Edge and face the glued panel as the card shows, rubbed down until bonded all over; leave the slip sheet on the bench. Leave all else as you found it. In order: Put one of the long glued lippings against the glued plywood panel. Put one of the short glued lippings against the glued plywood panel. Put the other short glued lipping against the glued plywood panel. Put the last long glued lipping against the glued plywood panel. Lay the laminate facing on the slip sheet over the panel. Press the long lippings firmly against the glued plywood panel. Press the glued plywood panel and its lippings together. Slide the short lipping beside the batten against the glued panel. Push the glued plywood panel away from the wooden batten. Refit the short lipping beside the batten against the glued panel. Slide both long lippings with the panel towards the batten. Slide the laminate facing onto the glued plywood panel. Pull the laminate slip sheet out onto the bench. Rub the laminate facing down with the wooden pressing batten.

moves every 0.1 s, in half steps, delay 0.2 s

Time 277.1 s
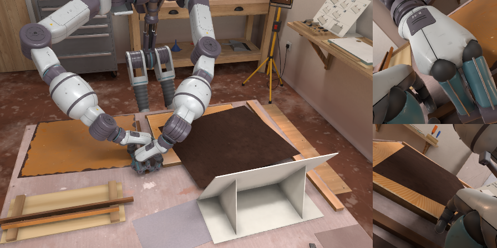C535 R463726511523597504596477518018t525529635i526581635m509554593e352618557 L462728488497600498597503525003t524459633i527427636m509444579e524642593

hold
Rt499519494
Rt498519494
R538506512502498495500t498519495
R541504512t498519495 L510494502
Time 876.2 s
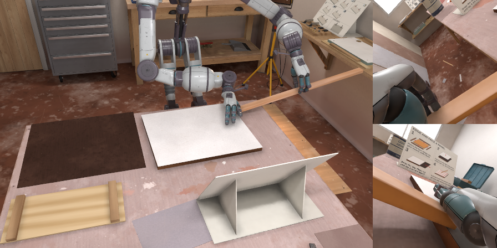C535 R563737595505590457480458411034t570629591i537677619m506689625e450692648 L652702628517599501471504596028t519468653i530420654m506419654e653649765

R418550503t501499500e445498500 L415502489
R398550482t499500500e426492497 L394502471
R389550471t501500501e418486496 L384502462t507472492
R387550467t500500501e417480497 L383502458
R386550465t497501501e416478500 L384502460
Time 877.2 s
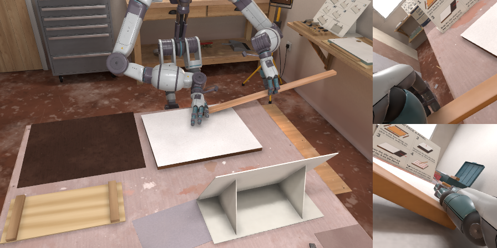C535 R516737586504589454482456412033t568630590i537677619m506689625e406680646 L606702617517599501471504596028t517468653i530420654m506419654e635675743

R385550466e431466512 L382502461
R383550467t499499501e435464514 L383502463
R382550465t500499501e438464515 L382500461
R382548465t500499501e443464517 L384500460
R383548467e446464518 L382502461
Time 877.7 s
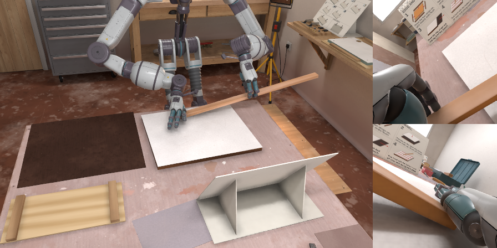C535 R489737578503589454482455412032t567630590i537677619m506689625e383666647 L578702608517599501471504596028t517468653i530420654m506419654e618688725

R385548466e451464519 L382500461
R386548468t499499501e456466519 L383500463
R391548474e461470521 L389498466
R400548483e467478520 L399500477
R426546506t501499502e479492520 L424498498
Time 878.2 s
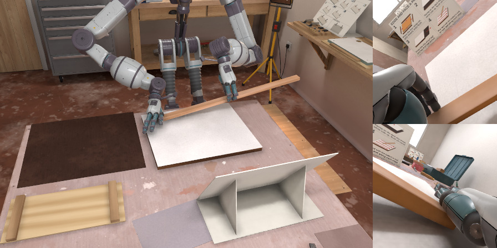C535 R461737569502589454482455412033t566630590i537677619m506689625e366651651 L551702600517599501471504596028t517468653i530420654m506419654e599695708

R456546528t502499502e492508520 L451500519
R496546539t503499502e512530514 L491498530
R531546545t500500501e529550507 L527500533
R566546547e550572500 L563498532
R591546542t499500500e570590495 L591498531
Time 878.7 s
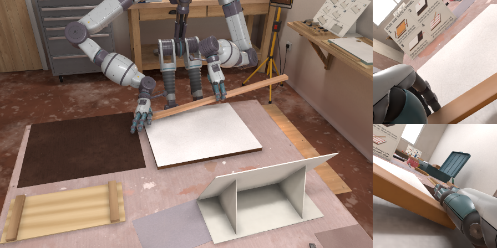C535 R455737574503590456481457412033t568630591i537677619m506689625e361647654 L544702605517599501472504596028t519468653i530420654m506419654e597696709

R603546536e584598492 L603498527
R605548535e591598492 L604500526
R604548533t503498501e596594494 L603498527
R603548536t503498501e602592496 L601500528t504472491
R603548536e606590498 L601500528
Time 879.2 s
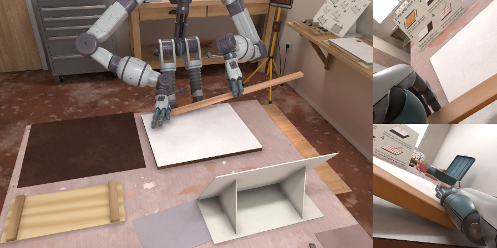C535 R484737584505589455481456412032t565631591i537677619m506689625e376662651 L573702615517599501472504596028t519468653i530420654m506419654e616690727

R605548535t503499501e610586498 L603500527
R605548535t503499501e614580501 L603500527
R605548535e617574503 L603500527
R604548533e620570504 L603500527
R604550533t502499500e621564506 L603500527
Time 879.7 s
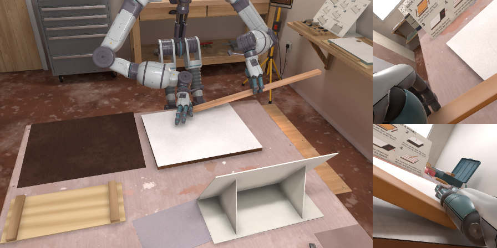C535 R512737593505589455481457412032t565630591i537677619m506689625e398678649 L600702624517599501472504596028t518468653i530420654m506419654e634676747

R605550535e625558508 L603500527
R605550535t503498500e626554512 L603500527
R605550535t504498501e627548514 L603502527
R605550535e628542515 L602500525
R606550532t504499501e631536516 L602500525
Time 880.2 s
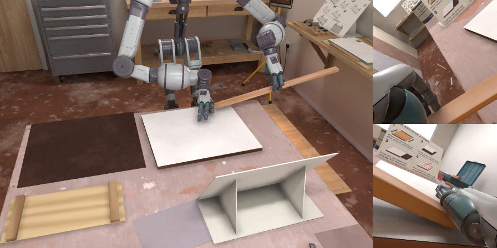C535 R539737601506589455481457412032t564631591i537677619m506689625e423690650 L628702632517599501472504596028t518468653i530420654m506419654e648656764

R601550532e628528518 L597502525
R580550527t503499500e609520517 L578500519
R556550520t502499500 L557500513
R529550512 L529502503
Rt502499500 L510500497
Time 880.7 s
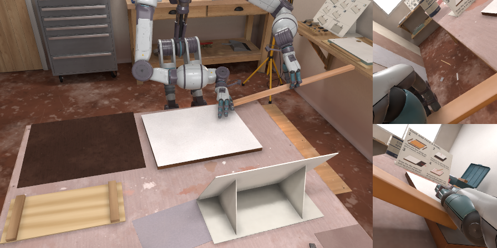C535 R559737607506589455481457412032t564631591i537677619m506689625e445695653 L648702638517599501472504596028t518468653i530420654m506419654e656638775

Rt503499501
R501550502
L499502498
R496550509t504497501 L496502505
R492550518t505497501 L490502512
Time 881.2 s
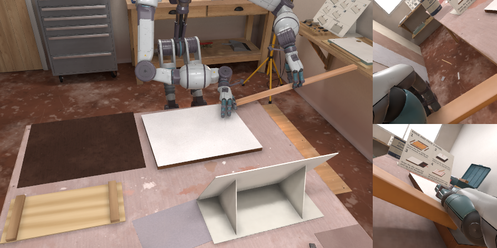C535 R560737608506589455481457412032t566631591i537677619m506689625e447695653 L649702639517599501471504596028t518468653i530420654m506419654e656637775

R485550531 L484502522t504472492
R475548538t503499501 L473502526e498488522
R451548526e478504510 L448500512
R426548506t499500500e452496499 L422500494
R404548486t500499500e429490495 L404500477
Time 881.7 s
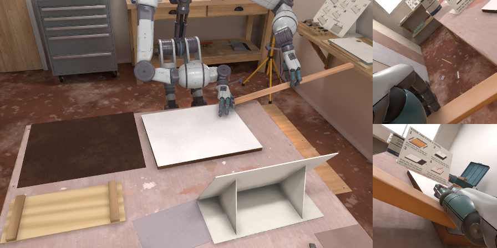C535 R554737613504590456481458411033t570629591i537677619m506689625e442696655 L642702644517599501471504596028t516468653i530420654m506419654e655636780

R395548472e420484495 L394500466
R392548467t502499501e418478496 L390502464
R392548467e418476496 L390502464
R393548469e419474498 L390502464
R390548468t498500501e421470501 L390502464t509472492
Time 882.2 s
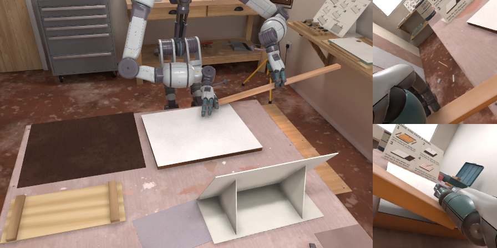C535 R528737606504589455481456412033t570629590i537677619m506689625e418689653 L617702637517599501471504596028t514468653i530420654m506419654e647656768

R389548466e422466503 L390498464
R389548466e426466506 L390500464
R389548466e429464506 L390502464
R389546466e431462507 L390500464
R389546466e435460510 L390498464
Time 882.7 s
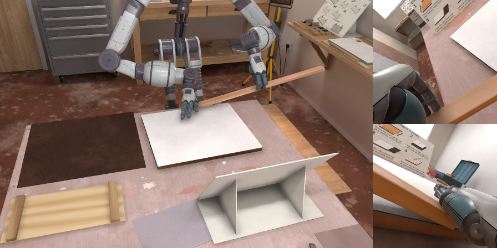C535 R504737599503589454482456412033t568630590i537677619m506689625e394678652 L593702629517599501471504596028t515468653i530420654m506419654e633677751

R390546468e439458512 L390500464t510471492
R390546468e441458513 L390500464
R390546468e446458513 L390500464
R388546469t499500501e448458514 L389500462
R387546467e454458516 L387498463
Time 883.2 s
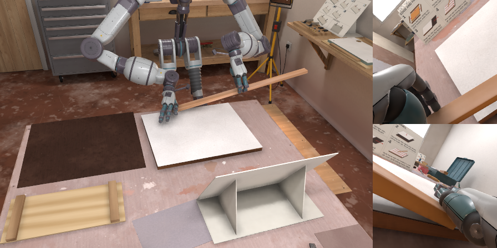C535 R476737590503589454482456412033t568630590i537677619m506689625e373662653 L565702621517599501471504596028t515468653i530420654m506419654e615691732

R387546467e457460516 L388498464
R393544469e464464517 L393498464
R409544474e475476513 L411500468
R430544476 L432498470
R463544470 L466500466
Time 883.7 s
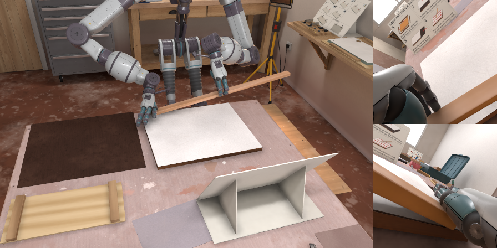C535 R453737583502589454482455412033t568630590i537677619m506689625e359645656 L542702613517599501471504596028t516468653i530420654m506419654e596698715

R490544456 L492498452
R509546432 L510498429
R519546408e550548466 L520500410
R522546397e558548460 L524502401t510471491
R525548398e562548460 L526502400
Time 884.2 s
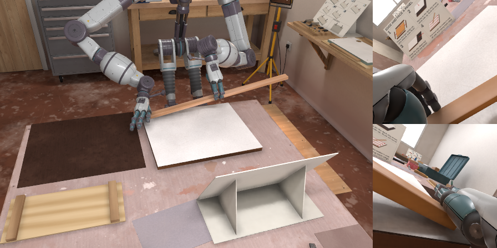C535 R453737567503588453482454413032t567630591i537677619m506689625e361645653 L542702597517599502472503596028t516468653i530420654m506419654e592697704

R523548399e564548459 L526500400
R522548402e565548461 L527502402
R522548402e570548461 L526502400
R523548399e573546459 L525500398
R523550399e575544458 L526502400
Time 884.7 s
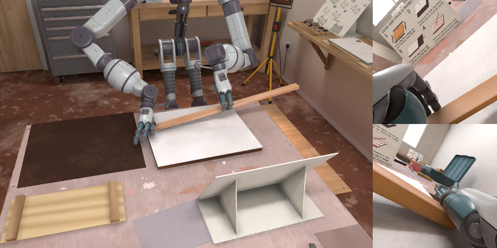C535 R460737545503588453483454413033t567630591i537677619m506689625e372651643 L549702574517599502472503596028t517468653i530420654m506419654e591690689

R522550402e578540459 L527502402
R522550402e582538458 L526500400
R522552400t500499501e587538458 L528502399
R522552402e588536457 L528504399
R522552402e593532457 L528502399
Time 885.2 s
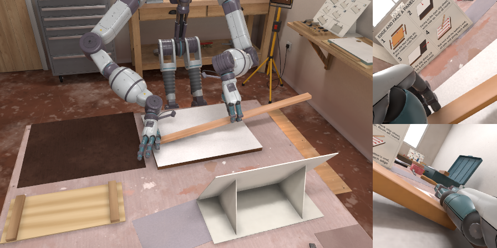C535 R469737517503588453483454413033t567630591i537677619m506689625e387655632 L557702547517599502472503596028t518468653i530420654m506419654e588682673

R524552401e598530459 L528502399
R523554406e602528462 L525502403
R517554425t500500501e589524471 L521504421
R510554447 L513502443
R503554471 L506502469
